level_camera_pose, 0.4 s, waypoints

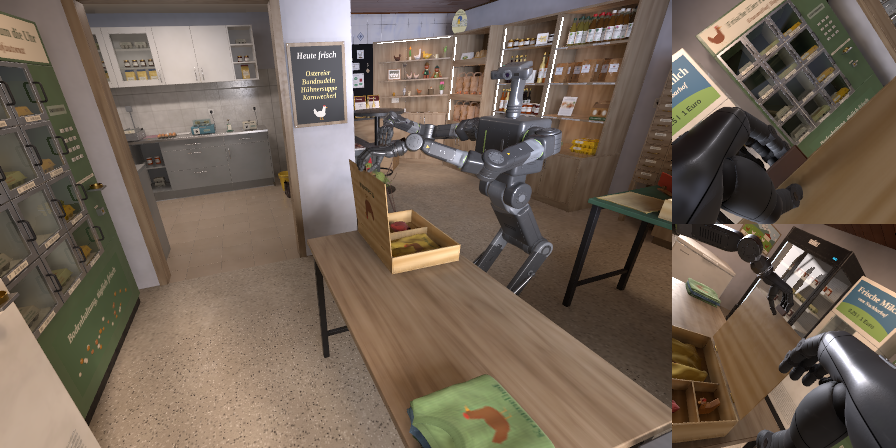R 261 340 1742, -17 85 -50, -26 -53 -81, 62, tips 15 8 124, 21 85 125, 4 85 125, -12 86 121, -28 88 109. L 99 347 1290, -56 83 5, 82 56 -8, 18, tips 15 -30 124, 21 -62 125, 4 -63 125, -13 -57 122, -28 -59 109. Base. Camera 1543, -2 42 91, 100 6 0
R565585685483585450474447419062t500500500i500500500m500500500r500500500l500500500 L525587573444583505582556492018t500500500i500500500m500500500r500500500l500500500 B500500500

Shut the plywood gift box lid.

R566585685483585450474447419062t500499500i500499500 L528586573444583505582556493021i500497500m500498500r500491500l501491500
